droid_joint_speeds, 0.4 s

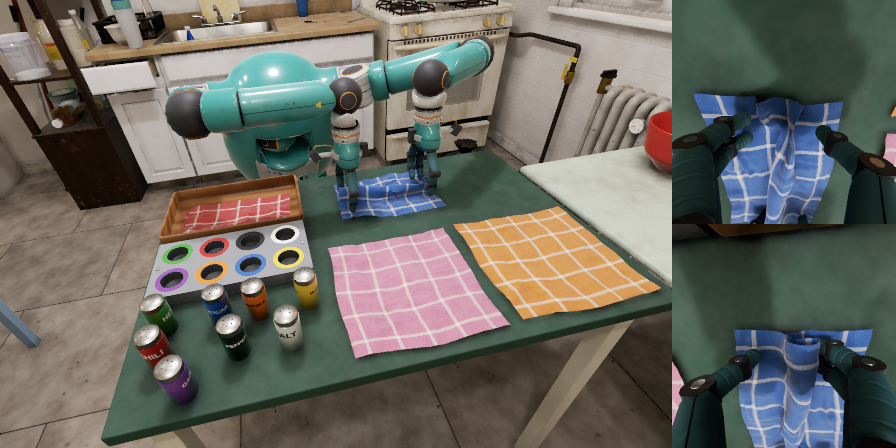R joints 141 26 -80 86 102 -90 -87, 461 122 22, 5 -1 -100, -100 3 -5, 50, tips 0 -34 145, 12 33 147, -12 33 146. L joints 126 101 -75 123 -75 90 51, 455 308 33, 6 0 -100, 100 -2 6, 70, tips 0 44 146, 12 -44 147, -12 -42 147. Torso joints 223. Base. Camera 1132 -19 480, -78 12 -61, 20 98 -6

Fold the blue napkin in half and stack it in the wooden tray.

[-0.02, -0.01, 0.02, 0.00, 0.05, -0.01, 0.01, 0.60, 0.000, 0.000, 0.000, 0.000, 0.000, 0.000, 0.000, 0.000, 0.000, -0.05, 0.01, -0.02, 0.04, -0.04, -0.06, 0.01, 0.44, 0.000, 0.000, 0.000, 0.000, 0.000, 0.000, 0.000, 0.000, 0.000, 0.000, 0.000, 0.000, 0.000]
